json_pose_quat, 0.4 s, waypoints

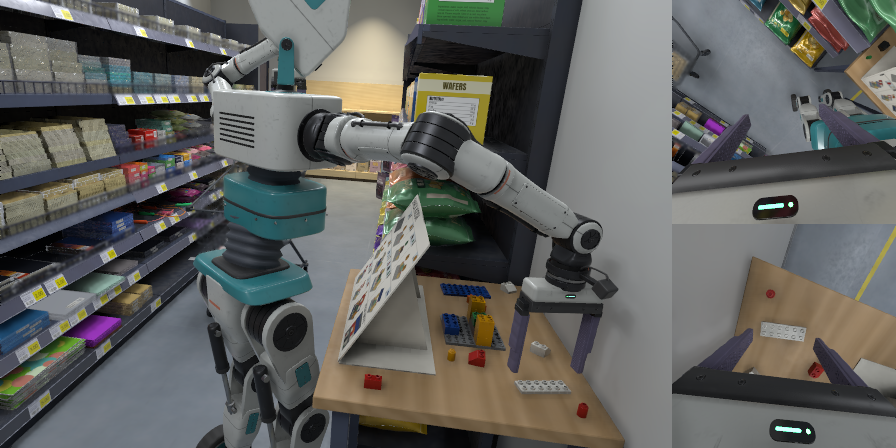R 203 -680 53, 0 1 -100, -80 60 1, 113. L 270 279 410, 0 0 -100, 0 -100 0, 128. Base. Camera -581 -958 520, 63 72 -29, 76 -65 5
{"right": {"position": [0.203, -0.680, 0.053], "rotation": [0.003, -0.450, 0.893, 0.005], "gripper": 0.113}, "left": {"position": [0.270, 0.279, 0.410], "rotation": [0.001, 1.000, 0.001, -0.002], "gripper": 0.128}, "base": [0.000, 0.000, 0.000]}

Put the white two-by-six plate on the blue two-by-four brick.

{"right": {"position": [0.203, -0.682, 0.017], "rotation": [0.000, -0.450, 0.893, 0.001]}, "left": {"position": [0.270, 0.279, 0.409]}}
